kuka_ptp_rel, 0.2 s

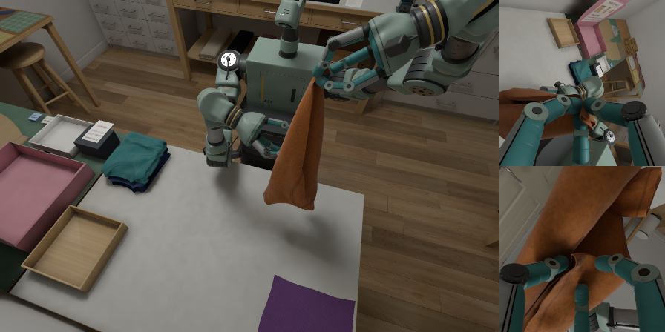R joints 62 -9 -8 115 116 -131 -52, 455 89 324, 16 94 -31, -98 13 -14, 37, tips 0 -27 146, 23 13 146, -23 13 146. L joints 135 30 -79 49 -78 116 -68, 486 127 581, 18 -80 -57, 12 -56 82, 0, tips 0 9 143, 6 -3 143, -4 -4 141. Torso joints 260. Base. Camera 911 119 863, -56 -17 -81, -28 96 0

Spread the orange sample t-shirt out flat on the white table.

R: PTP_REL {A1 0.16, A2 -0.19, A3 -0.24, A4 0.14, A5 -0.75, A6 -0.11, A7 0.01}
R: GRIP(37.5)
L: GRIP(22.9)
